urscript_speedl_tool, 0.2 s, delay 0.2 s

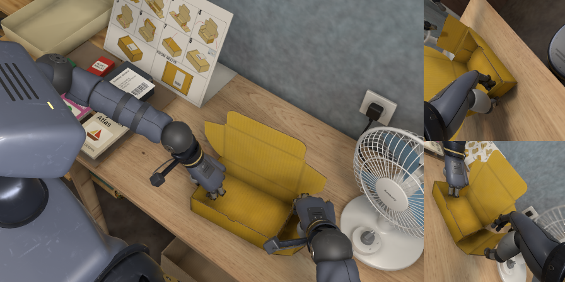R 204 966 488, 4 98 17, -2 -17 99, 51, tips 15 15 124, 23 81 125, 6 81 125, -10 40 66, -21 39 59. L -16 1082 656, -10 94 32, -83 -26 50, 12, tips 15 -42 122, 23 -69 124, 5 -68 124, -10 -43 56, -22 -42 51. Base. Camera 1116, 0 80 60, 100 -1 0

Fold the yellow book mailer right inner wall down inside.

speedl(in_tool([-0.060, -0.037, 0.018, -0.10, 0.02, -0.64]), a=5) # right
rq_move(107) # right
set_thumb([0.000, 0.000, 0.000]) # right
set_index([0.000, 0.000, 0.000]) # right
set_middle([0.000, 0.000, 0.000]) # right
set_ring([0.000, 0.000, 0.000]) # right
set_little([0.000, 0.000, 0.000]) # right
speedl(in_tool([0.000, 0.000, 0.000, 0.00, 0.00, 0.00]), a=5) # left
rq_move(254) # left
set_thumb([0.000, 0.000, 0.000]) # left
set_index([0.000, 0.000, 0.000]) # left
set_middle([0.000, 0.000, 0.000]) # left
set_ring([0.000, 0.000, 0.000]) # left
set_little([0.000, 0.000, 0.000]) # left
set_base([0.000, 0.000, 0.00])
